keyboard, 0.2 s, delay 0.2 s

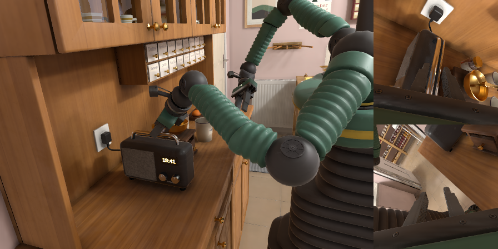R 202 321 1035, -29 52 -80, -59 56 58, 34. L -121 303 818, -50 66 56, 38 -41 83, 28. Base. Camera 1353, -2 33 94, 100 6 0

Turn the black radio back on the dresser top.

L> d30 r18 w4 k6 q3 j4 z36
